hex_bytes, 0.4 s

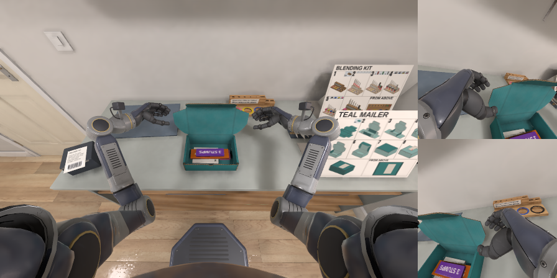R 203 426 431, -82 56 12, 11 -4 99, 51, tips 15 14 124, 21 80 125, 4 80 125, -13 81 122, -27 83 109. L -182 414 444, 83 53 17, 12 13 -98, 52, tips 15 -13 125, 21 -80 125, 4 -80 125, -12 -81 122, -28 -83 109. Base. Head 0 52. Camera 607, 0 79 61, 100 0 0

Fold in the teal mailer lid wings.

8F596D90180583889376E80080080080080080080080080080080080080080080083E72B9197607D86B075F800800800800800800800800800800800800800800800800800800800800
